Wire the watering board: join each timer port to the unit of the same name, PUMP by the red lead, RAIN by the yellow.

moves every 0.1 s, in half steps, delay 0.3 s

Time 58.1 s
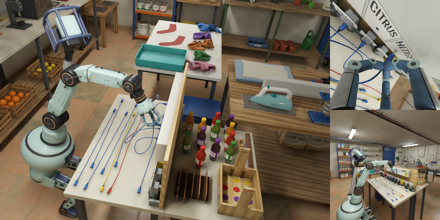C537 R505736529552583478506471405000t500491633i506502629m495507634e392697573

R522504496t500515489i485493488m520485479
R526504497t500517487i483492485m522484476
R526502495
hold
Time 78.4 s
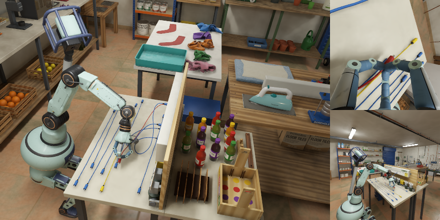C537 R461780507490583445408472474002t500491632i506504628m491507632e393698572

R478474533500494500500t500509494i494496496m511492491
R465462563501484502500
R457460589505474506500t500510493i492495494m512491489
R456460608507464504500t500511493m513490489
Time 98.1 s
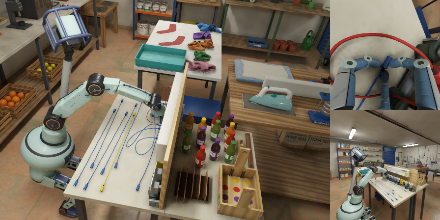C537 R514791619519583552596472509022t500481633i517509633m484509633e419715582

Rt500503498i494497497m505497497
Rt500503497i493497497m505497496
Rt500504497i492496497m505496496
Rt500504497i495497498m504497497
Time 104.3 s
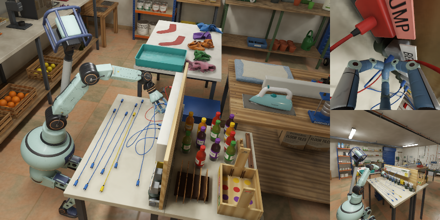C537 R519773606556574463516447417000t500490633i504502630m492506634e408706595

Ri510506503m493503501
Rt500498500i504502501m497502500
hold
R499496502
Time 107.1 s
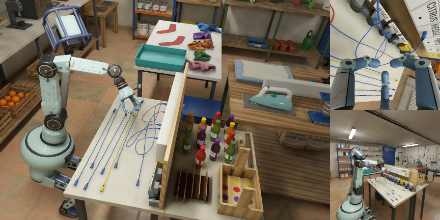C537 R476741557551574456483459410025t500480633i518510633m482510632e359688578

R495526384503526497500
R499530383503524497500
R503534386502522499500
R512544391504520499500
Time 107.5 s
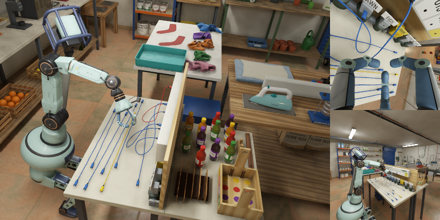C537 R473745534545574450466463414025t500480633i518510633m482510632e362688583

R520556397504516499500
R529568409502510501500
R538582420
R543586431500500500500
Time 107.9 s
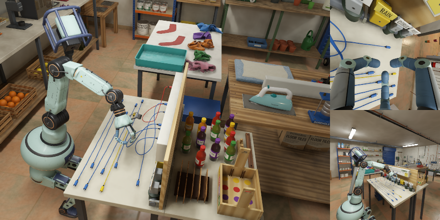C537 R474753509537576446451467419025t500480633i518510633m482510632e374690580

R541586439
R535572454
R524554469
R513534485
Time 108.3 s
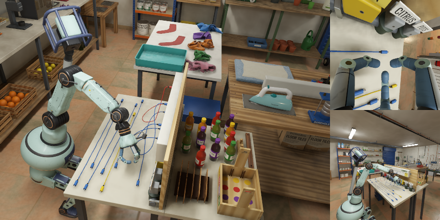C537 R482771489535577446448468421025t500480633i518510633m482510632e390696570

hold
hold
hold
R502502501
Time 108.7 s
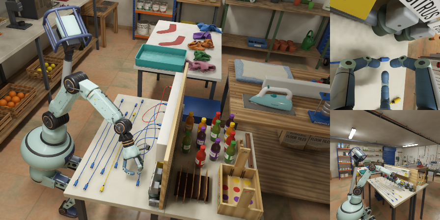C537 R486781483535577446448468421025t500480633i518510633m482510632e398702563

R502504499500502500500
R509512492
R513524483500504500500
R514534481500506500500
R511540484
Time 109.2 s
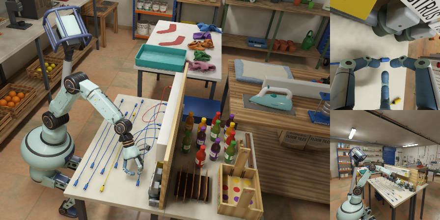C537 R486782483535577446448468421025t500480633i518510633m482510632e398702563

R507532492500502500500
R501526498500502500500
R498514501498506499500
R494508500500514500500
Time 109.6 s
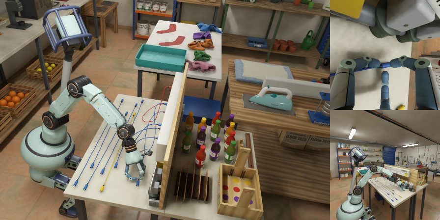C537 R489787480533577445445468423025t500480633i518510633m482510632e403706560

R492508500499516502500
R492508498499516502500t500498501
R492508498499518502500m499499501
R492508498499518502500
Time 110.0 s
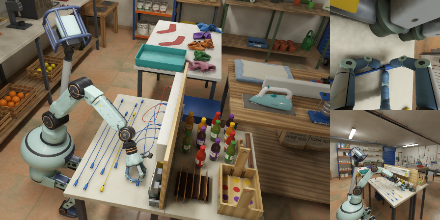C537 R489791480531576444442468425024t500481632i518510633m483511632e405707559

R492508498498518501500
R493508496498518501500
R493508496499518504500m498500501
R492508498499516504500
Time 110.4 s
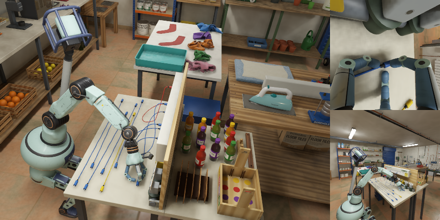C537 R487791480523577440432469434025t500479632i518510633m483510633e406708559

R492510498498516501500
R492510498498514501500t500500501m498500500
R495510496499508502500
R497510497499504504500
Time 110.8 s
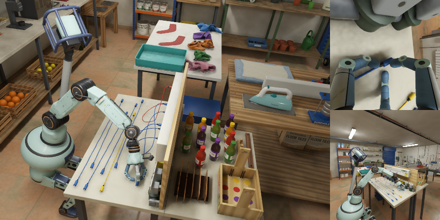C537 R486791480516577438424469442025t500479632i518510633m483510633e408710559

Rt500500501
hold
hold
Rt500505501i496498500m503497501
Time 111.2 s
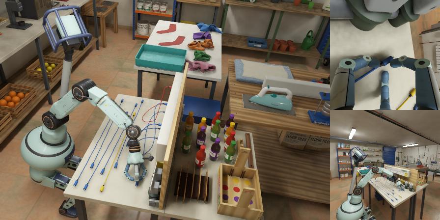C537 R485791480512577437421469447025t500479633i518510633m483510632e409710559

Rt500505500m504497500
Rt500505500i496498500
Rt500504500i495497500m504497500
Rt500504500m504497500
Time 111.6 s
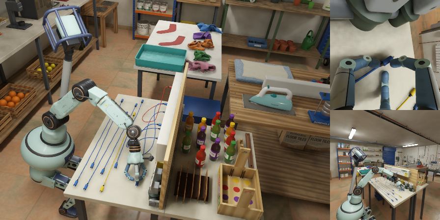C537 R485791480512577437421469448024t500480633i518510633m482511633e409710559

Rt500504500i496497500m504497500
Rt500504500i495497500m504497500
Rt500504500i499500500m504497500
Rt500502498i495498497m504497497
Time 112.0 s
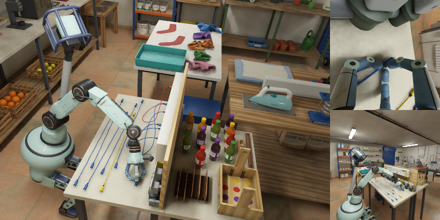C537 R485791480511577437421468448012t500487632i512507633m488508633e409711559

Rt500504497i493497496m505496496
Ri493496496m505496496
Ri494496497m506496496
R499504498t500505497i494496498m507496495
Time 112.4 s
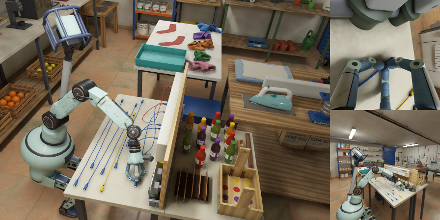C537 R485791480511576436421468448007t500489633i511506633m491506633e409711559

R499494498
R497482497t500505497i496498498m507494494
R492470500t500506496i495497497m508494493
R484464504t500507496m509494493
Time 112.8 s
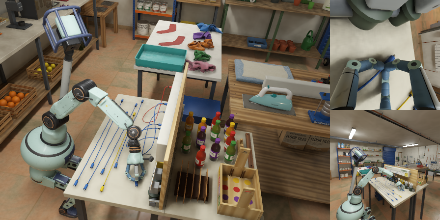C537 R485792480511576436421468448002t500490632i506503629m492506633e409711559

R482458503t500507495i494497496m510493492
R487456502t500508495i494496496
R493474502i493496495m511492491
Rt500509494i492495494m512492490
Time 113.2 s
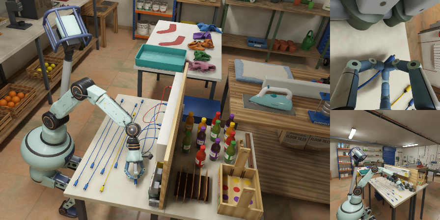C537 R484787479511576436421468448001t500490632i505503630m492506633e406708560

R500500500
Rt500510493i491495493m513491489
Ri490494493m514490488
Rt500511492i490494492m515490487
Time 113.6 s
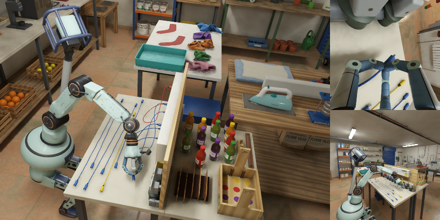C537 R481780480510576436421468448001t500491633i505503630m492506633e404706562

R498498501i489493491
R475486513502500501500t500512491i488493490m516489485
R450474529503498503500
R424466546505494506500
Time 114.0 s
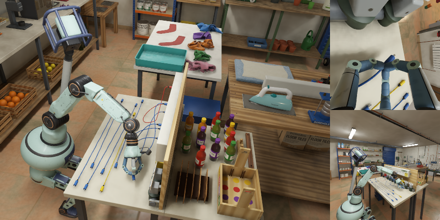C537 R481780480510576436421467448001t500491633i505503630m492506633e404706562

R410468559505490510500t500513490m517489484
R405468568507488511500t500514489i486492488m518488482
R403466573509486511500t500515489i485491487m519487482
R408466579508482509500t500515488i485491486m520487481
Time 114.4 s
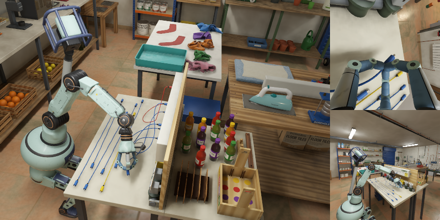C537 R471775486510578438423467446001t500491633i505503630m492506633e394699567

R416466586507480506500t500516488i484491486m520487480
R427462593508476502500t500517487i484490485m521486479
R437458598506470500500i483490484m521486478
R457456604503464497500t500517486
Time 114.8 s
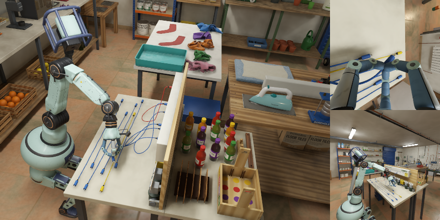C537 R450768502512581443432465435000t500491633i504503630m492506634e373690581

R480452609504458495500m522485477
R512450606506454493500
R544452599506452493500
R571456586506452495500
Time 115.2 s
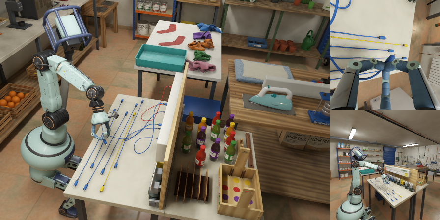C537 R437760524525582449448467421000t500491633i504503630m492507634e347688594

R589458574504454499500
R604462564504458499500
R611468554504462499500
R619472543502466501500
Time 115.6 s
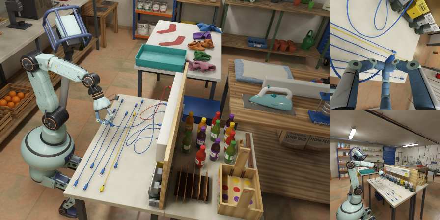C537 R443750543542582461473470408000t500491633i504503630m492507634e335689591

R621474536501470498500
R621478528501472496500
R623480522499476496500
R619484514497480495500
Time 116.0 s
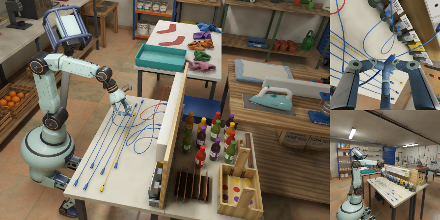C537 R465743556551583477501472404000t500491633i504503630m492507634e351688584

R607490507497486495500
R580494499499492496500
R556498496
R528500498t500516488i484490486m520486480
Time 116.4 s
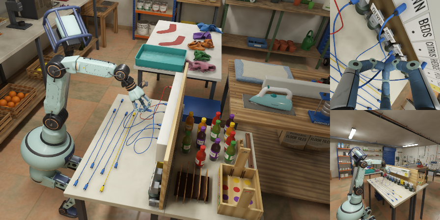C537 R491738562555582486519471406000t500491633i504503630m492507634e373690580

Rt500513491i488492490m517488485
R500500500
Rt500513490m517488484
R502500499501500498500i487492489
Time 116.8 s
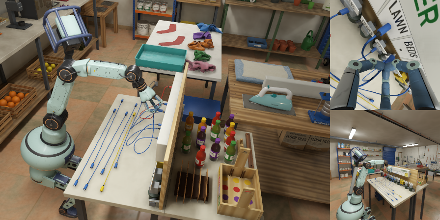C537 R506737562557581488523471407000t500491633i504503630m492507634e385694579

R509498498500502494500
R517496499498504491500
R519496499498504491500
R520498497
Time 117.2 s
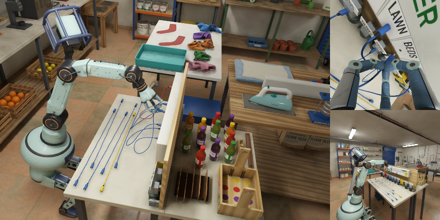C537 R507737562558581488523470407000t500491634i504503631m492507634e385694579

R518500497
R518500497
R522500496499500498500t500515488i486491487m519487481
R525502495t500517487i484490485m521486479
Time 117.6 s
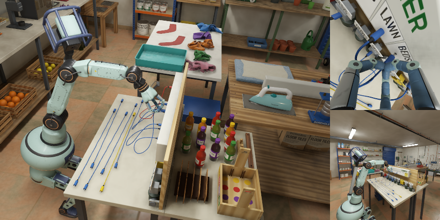C537 R511736561562578487519469407000t500491634i504503631m492507634e387694579

R527504493t500519485i483490483m523486477
R527504493
R526502495t500519485
hold
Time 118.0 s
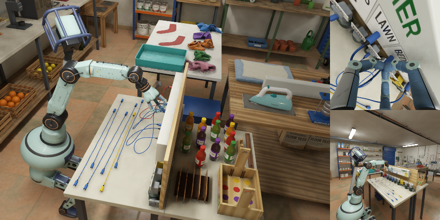C537 R514735561562577486519468407000t500491634i504502630m491506634e389695578

hold
R522504496
R511504497
R500504500
R500502500
